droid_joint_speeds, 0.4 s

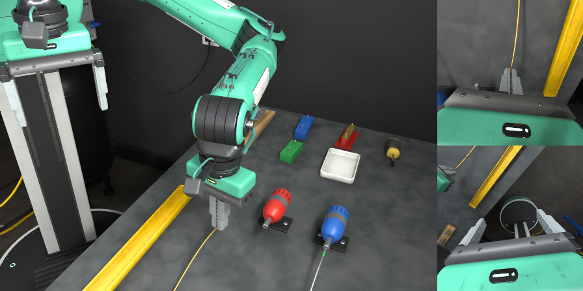R joints 95 13 -87 101 -84 93 -92, 499 48 1117, 0 0 -100, 0 -100 0, 110. L joints 58 40 -65 89 66 -92 -19, 628 255 902, -1 0 -100, -89 -46 1, 2. Torso joints 710. Camera 1092 18 1403, -75 38 -55, 45 89 0

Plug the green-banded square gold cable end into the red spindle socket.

[0.00, 0.00, 0.00, 0.00, 0.00, 0.00, 0.00, 0.00, 0.15, -0.16, 0.03, -0.59, 0.03, 0.05, -0.08, 1.00, -0.001]
